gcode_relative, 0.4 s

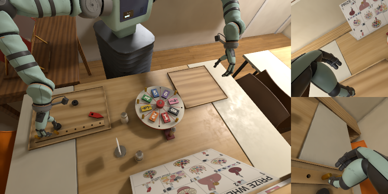R 355 -640 82, 0 0 -100, 60 -80 0, 26, tips 13 20 104, 17 59 105, 3 59 105. L 622 192 192, -7 -29 -96, -97 26 -1, 57, tips 13 -4 104, 18 -74 105, 4 -74 105. Base. Camera 765 -479 706, -40 39 -83, 62 78 7

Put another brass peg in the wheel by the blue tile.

T1 G91 G1 X0.5 Y0.2 Z-12.2 A-0.6 B0.3 C1.0 S26.2
T2 G91 G1 X0.0 Y0.0 Z0.0 A0.0 B0.0 C0.0 S57.9
